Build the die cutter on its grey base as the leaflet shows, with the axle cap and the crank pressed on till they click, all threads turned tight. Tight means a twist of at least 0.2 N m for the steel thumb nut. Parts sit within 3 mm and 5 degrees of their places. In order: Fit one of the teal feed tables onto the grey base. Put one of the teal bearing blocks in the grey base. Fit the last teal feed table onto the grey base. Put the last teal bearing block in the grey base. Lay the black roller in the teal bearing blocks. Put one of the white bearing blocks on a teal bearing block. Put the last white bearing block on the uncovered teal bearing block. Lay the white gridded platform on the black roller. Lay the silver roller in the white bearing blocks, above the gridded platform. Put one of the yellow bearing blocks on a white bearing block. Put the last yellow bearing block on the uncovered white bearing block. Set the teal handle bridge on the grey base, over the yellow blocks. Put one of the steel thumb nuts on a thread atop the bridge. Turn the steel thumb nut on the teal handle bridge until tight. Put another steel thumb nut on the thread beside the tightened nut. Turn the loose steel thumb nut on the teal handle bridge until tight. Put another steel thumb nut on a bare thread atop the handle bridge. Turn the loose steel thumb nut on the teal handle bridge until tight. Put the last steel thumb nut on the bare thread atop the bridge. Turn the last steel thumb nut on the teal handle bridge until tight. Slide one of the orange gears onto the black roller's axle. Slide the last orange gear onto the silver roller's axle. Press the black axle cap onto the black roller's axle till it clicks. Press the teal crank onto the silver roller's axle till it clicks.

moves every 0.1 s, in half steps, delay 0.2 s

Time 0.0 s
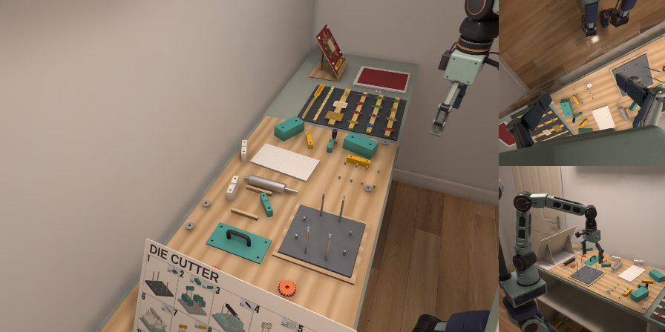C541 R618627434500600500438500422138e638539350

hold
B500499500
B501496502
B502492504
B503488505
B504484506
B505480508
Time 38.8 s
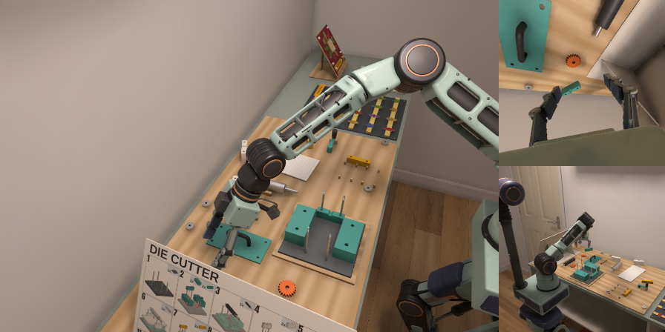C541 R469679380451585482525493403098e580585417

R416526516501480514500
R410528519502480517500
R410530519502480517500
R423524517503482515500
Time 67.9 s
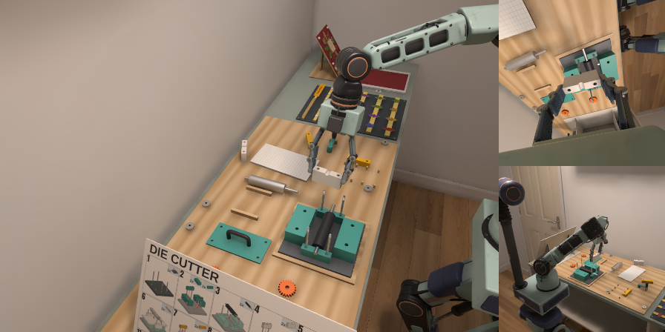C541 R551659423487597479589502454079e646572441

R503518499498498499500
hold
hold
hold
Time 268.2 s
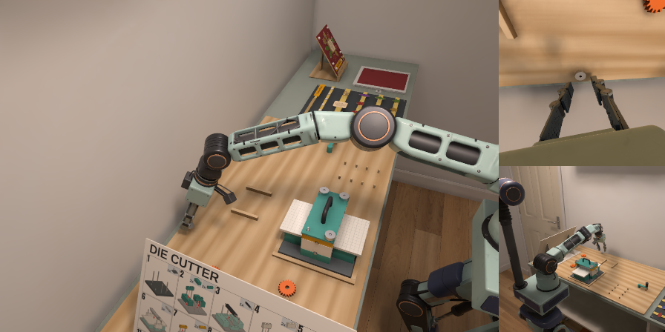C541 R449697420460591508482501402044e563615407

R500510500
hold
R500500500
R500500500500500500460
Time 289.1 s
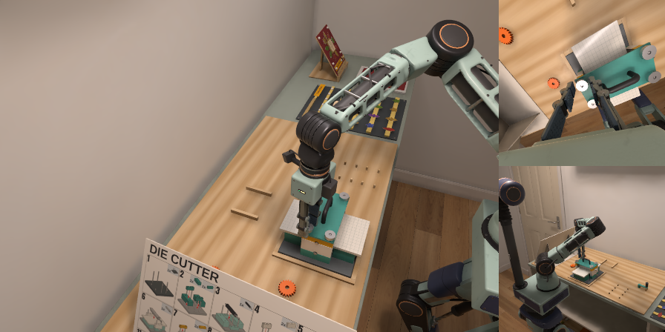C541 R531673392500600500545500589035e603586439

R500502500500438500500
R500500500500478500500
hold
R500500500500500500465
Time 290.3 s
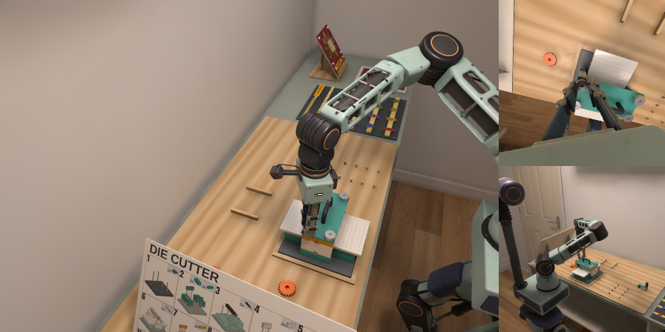C541 R531673392500600500490500599024e603590441

R500500500500604500500e503468483
R500500500500606500500
R500500500500604500500
R500500500501606498500e501464475
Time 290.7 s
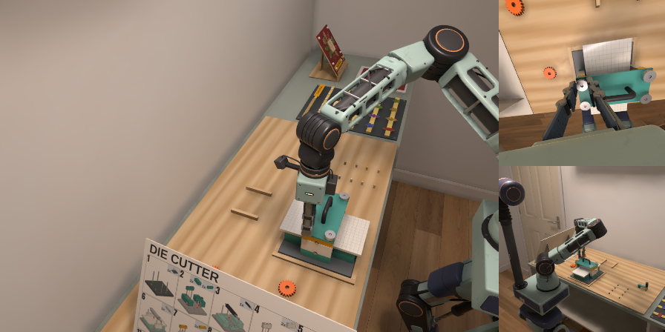C541 R531673392500600500549500587024e604583438

R501500498501606498500
R501500498500606500500e502466473
R499500497500606500500
R499500497501606498500
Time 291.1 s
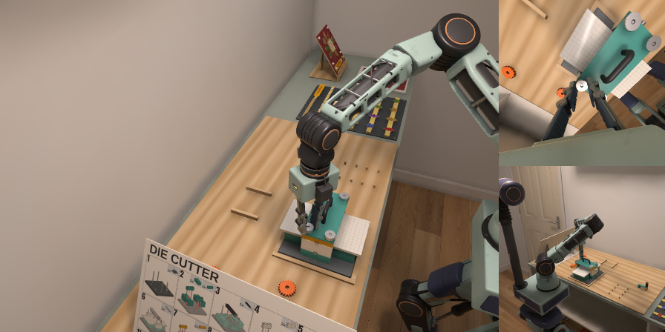C541 R531673392500600500597500525023e605575432

R499500497501606498500e499466467
R499500497500606500500
R498500499500604500500
R498500499500604500500e500470465
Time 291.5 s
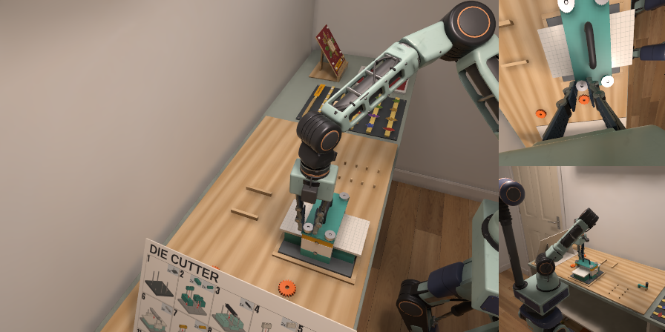C541 R531673392500600500585500448023e604568424

R498502499500606500500
R498502499500606500500
R498502499500606500500e498476464
R498502499500604500500
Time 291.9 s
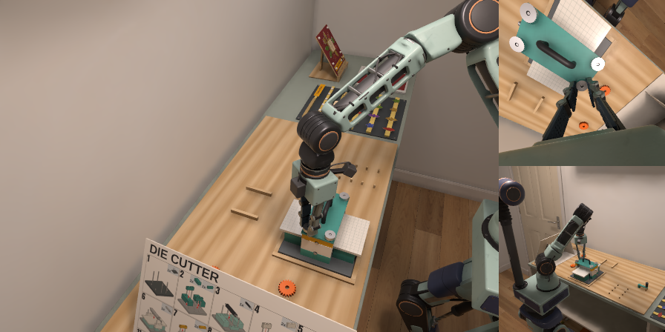C541 R531673392500600500522500402023e604561416

R498502499500606500500
R498502499500606500500e497482466
R498502499500604500500
R498502499500604500500
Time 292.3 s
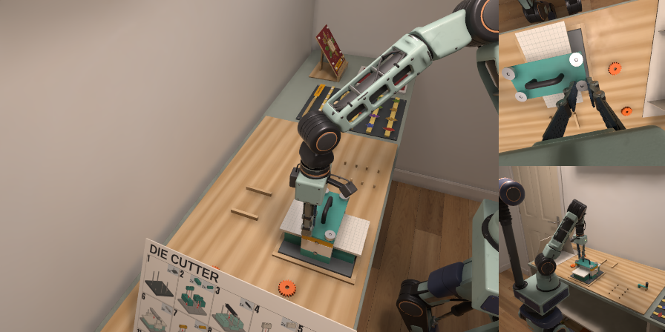C541 R531673392500600500445500416023e604556408

R498502499500606500500
R500502500500606500500e497490470
R500502500501606498500
R500502500501604498500
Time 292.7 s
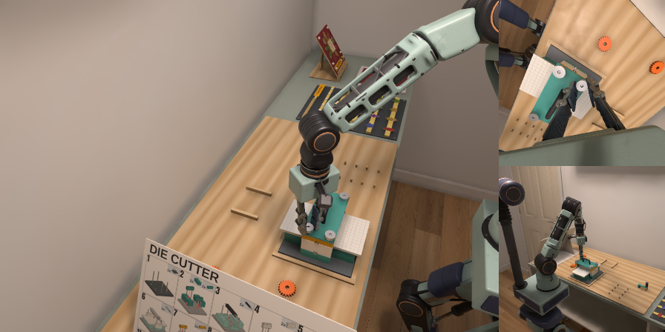C541 R531673392500600500402500481023e603553400

R500502500501604498500
R500502500501604498500e495494476
R500502500501606498500
R500502500500598500500
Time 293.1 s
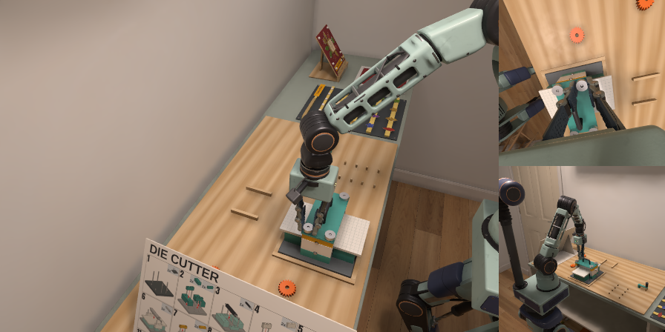C541 R531673392500600500418500557023e602551394

R500502500500560500500
R500502500500522500500
hold
hold
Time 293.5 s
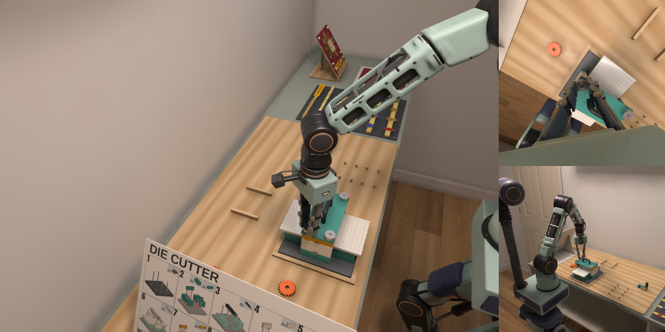C541 R531673392499600500461500592023e601550390

R501502498500498500511
hold
R500500500500500500500
hold
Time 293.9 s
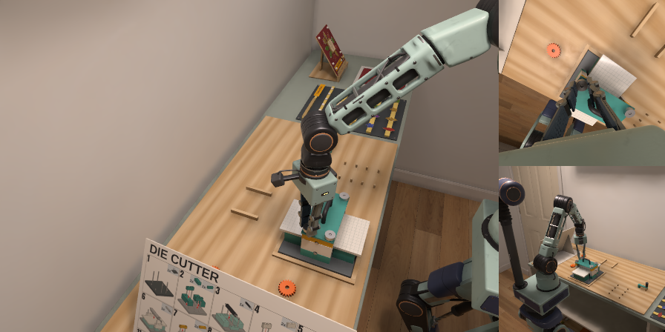C541 R531673392500600500461500592031e601550390

R499500502500492500500
R500500500500456500500
R500500500500418500500
R500500500500400500500e504508533
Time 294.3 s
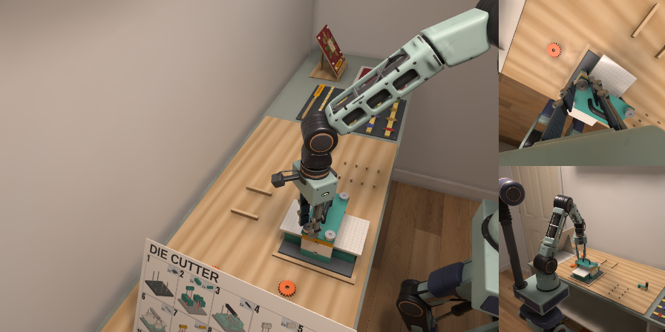C541 R531673392500600500456500590034e601551391

R500500500500396500500
R499500502500396500500
R500500500500396500500
R500500500500396500500e503510534
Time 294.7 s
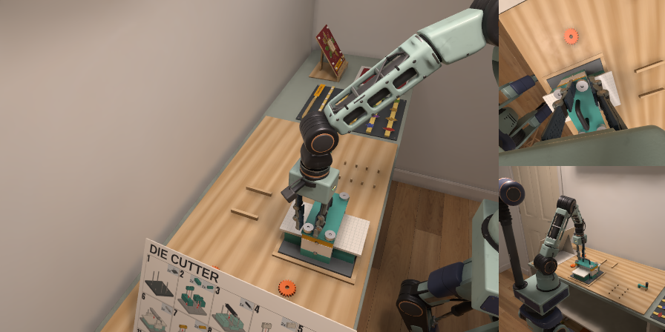C541 R531673392500600500407500536034e602552397

R500500500500396500500
R500500500500396500500
R501500498498396499500
R500500500498396499500e504520540
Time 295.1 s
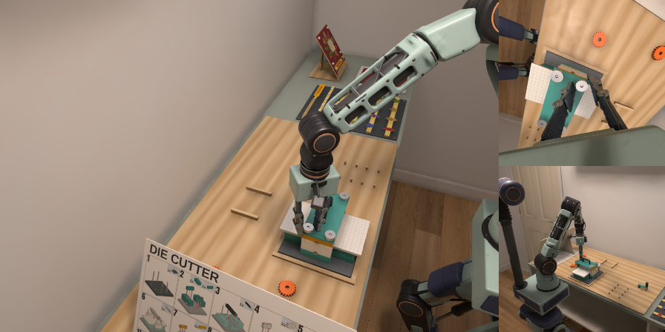C541 R531673392500600501409500459034e603554404

R499500502500396500500
R500500500500398500500e503520539
R501500498500396500500
R499500502500396500500
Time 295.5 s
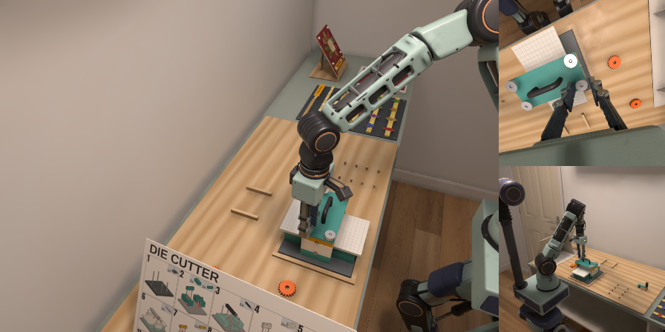C541 R531673392500600500464500407034e604558412

R500500500500394500500e502528540
R500500500500396500500
R500500500500398500500
R500500500500396500500e500534539
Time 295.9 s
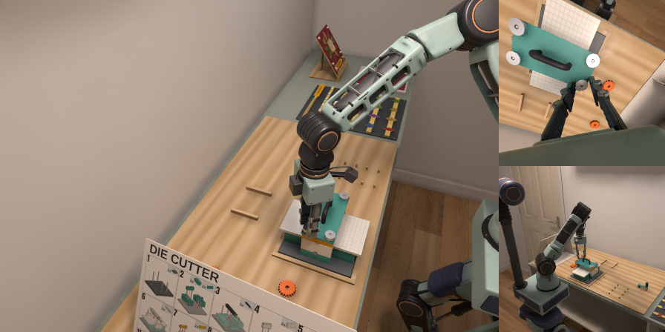C541 R531673392500600500541500409034e604564420

R500500500500396500500
R500502500500396500500
R500500500500396500500e499538534
R500500500500396500500
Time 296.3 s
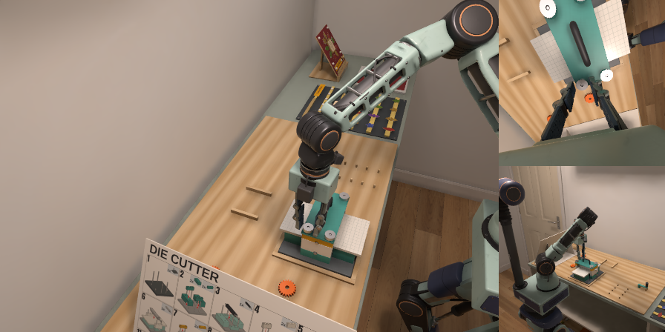C541 R531673392500600500593501464034e604571428

R499500502500398500500
R500500500500398500500e497538528
R500500500500396500500
R500500500500396500500
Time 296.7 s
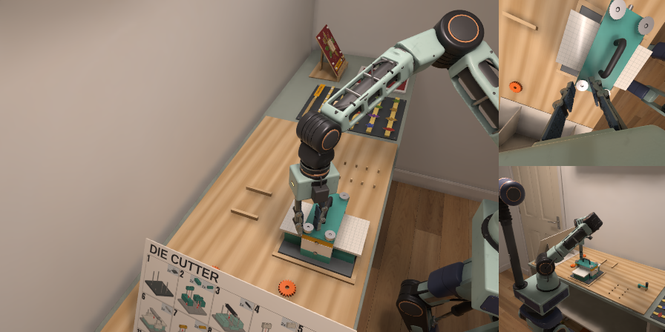C541 R531673392500600500591500540034e604579435

R501500498500404500500e496534519
R500500500500438500500
hold
hold
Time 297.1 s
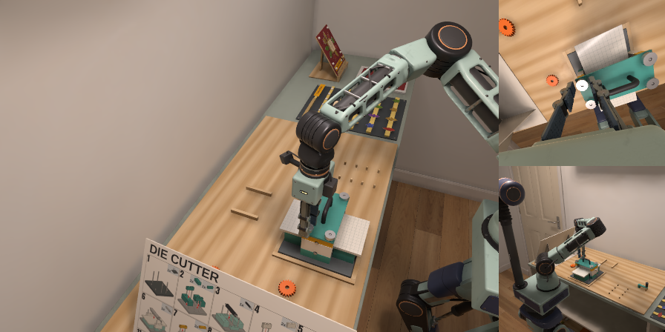C541 R531673392500600500541500591035e603586439

R501502498500500500466
hold
R500500500
hold
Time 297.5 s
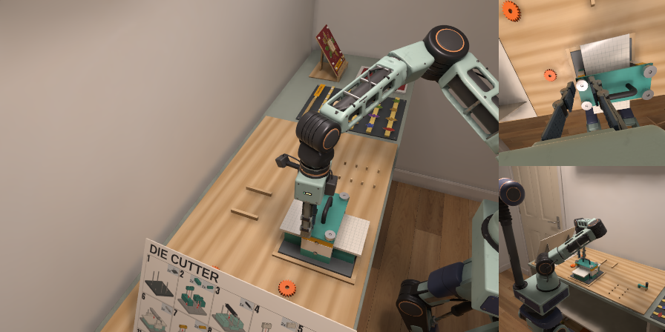C541 R531673392500600500538500593028e603586439

hold
hold
R500500500500508500500
R500500500500544500500
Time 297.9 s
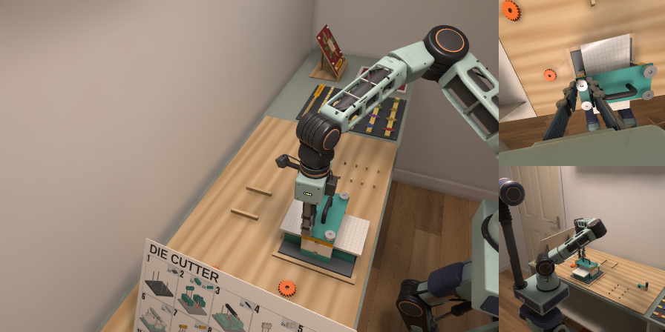C541 R531673392500600500538500593023e603586439

R500500500500582500500e502472485
R500500500500602500500
R500500500500604500500e503464476
R500500500500604500500
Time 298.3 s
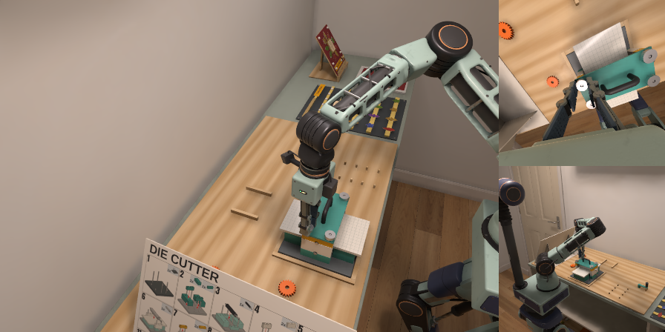C541 R531673392500600500572500569023e604581436

R500500500500604500500e500466472
R498500499500606500500
R498500499500604500500
R498500499501604498500e499468467
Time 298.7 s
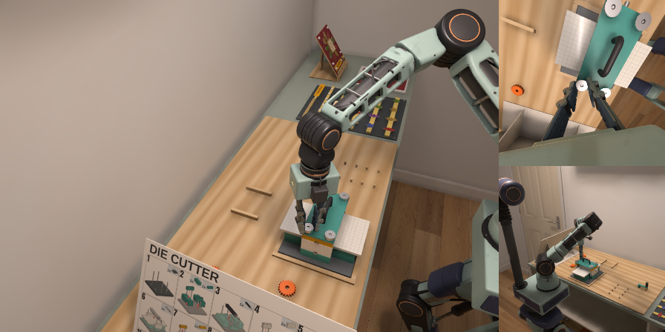C541 R531673392500600500600500498023e605573430

R498500499501604498500
R498500499500604500500
R498500499500604500500e500470465
R498500499500604500500
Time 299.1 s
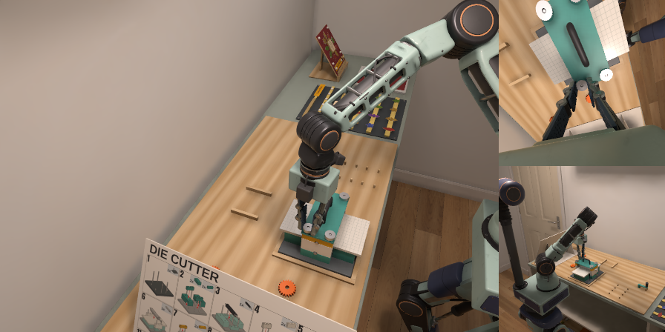C541 R531673392500600500569500428023e604565422

R498500499500604500500
R498500499500604500500e498478464
R498500499500604500500
R498502499500604500500
